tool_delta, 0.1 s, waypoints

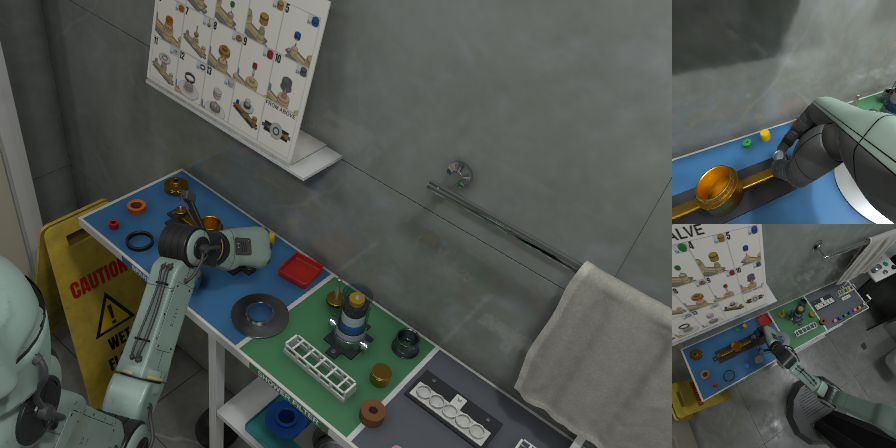R -85 930 1001, -13 77 63, 98 0 21, 6, tips 20 36 149, 22 70 150, 8 54 77, -14 51 68. Camera 988, 8 64 76, 99 -12 0

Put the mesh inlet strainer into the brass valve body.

R499500501499501501494t500502500i501498499m500500500r500500500
